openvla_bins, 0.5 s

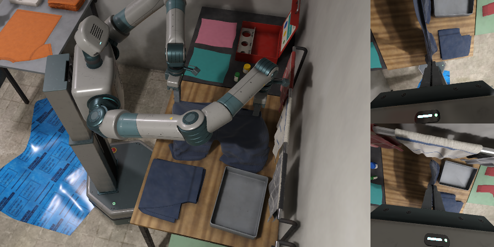R 302 -49 1454, 3 57 82, -22 81 -54, 3. L -33 -110 1500, 1 60 80, -23 78 -58, 2. Base. Camera 2436, -2 -54 -84

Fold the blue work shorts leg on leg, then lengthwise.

136 119 172 123 131 127 9 136 118 173 116 126 130 0 128 128 128
